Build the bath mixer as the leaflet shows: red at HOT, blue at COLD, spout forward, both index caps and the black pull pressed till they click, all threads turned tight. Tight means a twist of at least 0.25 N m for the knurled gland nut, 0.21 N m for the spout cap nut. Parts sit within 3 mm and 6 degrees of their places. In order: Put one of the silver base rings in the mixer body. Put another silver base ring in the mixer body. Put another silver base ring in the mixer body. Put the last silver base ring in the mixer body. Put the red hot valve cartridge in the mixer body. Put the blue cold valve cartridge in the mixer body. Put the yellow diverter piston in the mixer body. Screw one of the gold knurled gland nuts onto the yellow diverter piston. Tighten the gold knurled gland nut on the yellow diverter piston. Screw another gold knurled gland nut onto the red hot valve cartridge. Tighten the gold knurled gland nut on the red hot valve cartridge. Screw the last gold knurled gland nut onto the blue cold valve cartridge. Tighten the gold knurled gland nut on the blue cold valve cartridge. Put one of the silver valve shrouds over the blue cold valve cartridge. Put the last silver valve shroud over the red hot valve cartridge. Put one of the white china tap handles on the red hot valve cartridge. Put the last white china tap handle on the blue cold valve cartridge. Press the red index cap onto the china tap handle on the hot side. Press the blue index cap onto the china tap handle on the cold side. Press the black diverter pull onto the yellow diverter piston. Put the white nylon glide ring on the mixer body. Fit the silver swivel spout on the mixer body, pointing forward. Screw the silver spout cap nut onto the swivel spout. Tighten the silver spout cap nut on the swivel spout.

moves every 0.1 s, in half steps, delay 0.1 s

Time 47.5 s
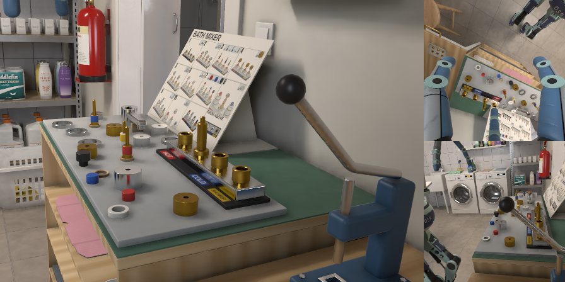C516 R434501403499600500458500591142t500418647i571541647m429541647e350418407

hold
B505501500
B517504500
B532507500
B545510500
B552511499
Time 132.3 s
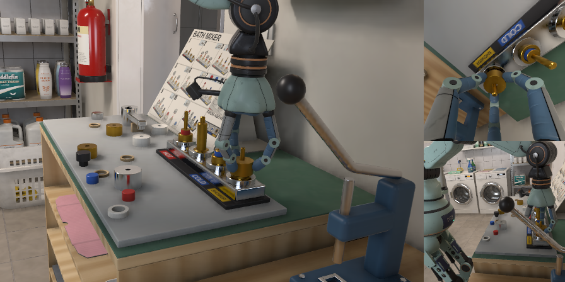C516 R516561431500600500575500566033t500476646i521513646m479512646e434470430

R498496500500612500500
R498496500500610500500
R500496500500610498500
R500496500502610498500
R500496500502612500500
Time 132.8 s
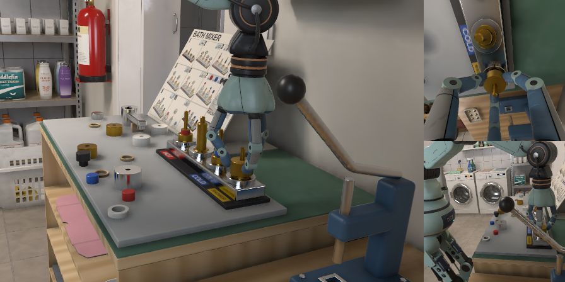C516 R516561431500600500595500468033t500476646i522512646m479512646e434471430

R500496500500612500500
R500496500500612500500t500532481i461479470m537476470
R498496500500612498500
R498496500500612500500
R498496498500610500500
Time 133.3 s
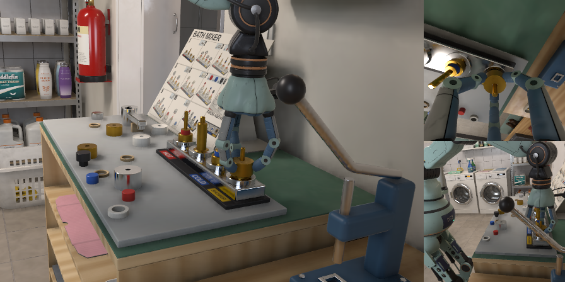C516 R516561431500600500518500402033t500476646i522512646m479512646e434470430

R498496498500612500500
R498496500500612500500
R498496498500610500500
R498496498500612500500
R498496500500606500500t500525487i469483480m530481480
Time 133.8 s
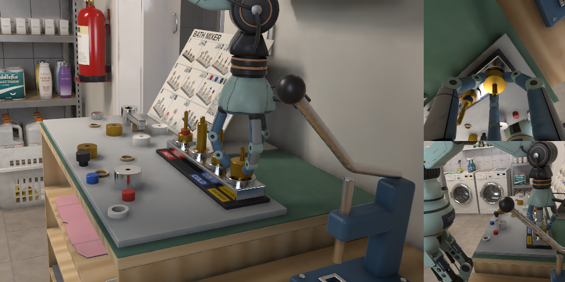C516 R516561431500600500425500434033t500476646i521512646m479512646e434471430

R498496500500568500500t500509497i488494495m511493495
Rt500499500i501500500m499500500
R498496500500504500500t500497500i502502500m498502500
Rt500496500i504503500m496502500
hold
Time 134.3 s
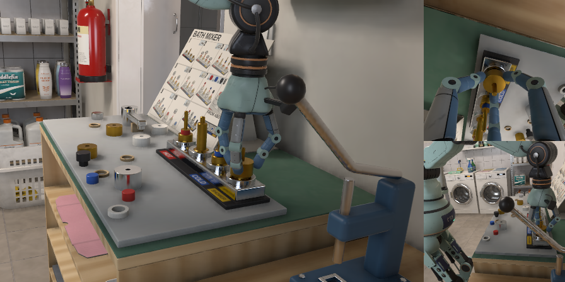C516 R516561431500600500402500479038t500473647i524513647m477513647e434471430

hold
Rm498501500
Rt500499500m499501500
Rm499501500
R500502500t500499500
Rt500499500
hold
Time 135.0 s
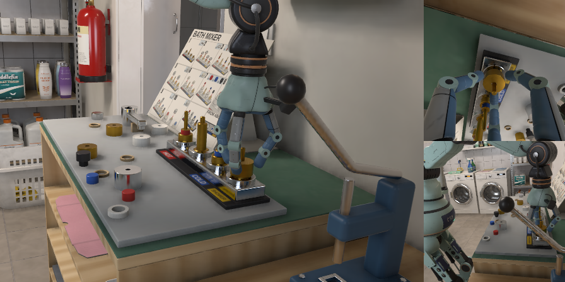C516 R516561431500600500402500479045t500470647i527515647m473515647e434471430

hold
R500500500500456500500
R500500500500412500500
R500500500500394500500
R500500500500394500500
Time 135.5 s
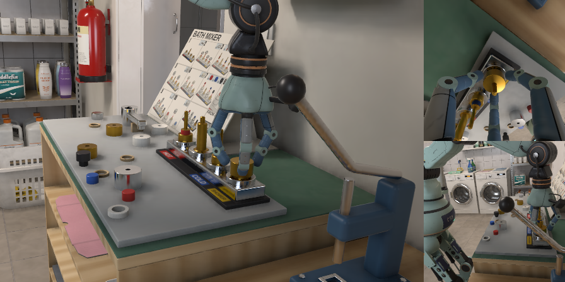C516 R516561431500600500419500441046t500469647i527515647m473515647e434471430

R500500500500394498500
R502500500500394498500
R500500498500396500500
R500500498498394502500
R500500500498396500500
